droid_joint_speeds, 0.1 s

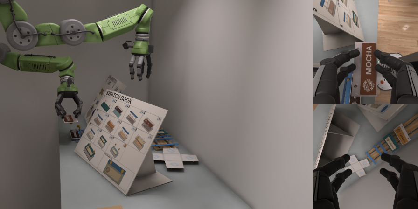R joints 2 20 65 28 60 -148 19, 605 -219 327, 0 0 -100, 78 63 0, 63, tips 18 -40 147, 18 40 147, -18 40 147, -18 -40 147. L joints -23 -45 74 60 66 -95 40, 335 -73 140, -8 -61 -79, -99 13 0, 28, tips 18 23 145, 18 -20 144, -18 -30 147, -18 29 146. Torso joints 845. Base. Camera 20 -1366 496, 49 84 -22, 87 -50 6

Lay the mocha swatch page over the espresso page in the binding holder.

[0.00, 0.00, 0.00, 0.00, 0.00, 0.00, 0.00, 0.49, 0.000, 0.000, 0.000, 0.000, 0.000, 0.000, 0.000, 0.000, 0.000, 0.000, 0.000, 0.000, 0.68, 0.14, -0.09, -0.19, 0.23, -0.41, -0.44, 0.79, 0.000, 0.000, 0.000, 0.000, 0.000, 0.000, 0.000, 0.000, 0.000, 0.000, 0.000, 0.000, 0.000, 0.000, 0.000, 0.00]
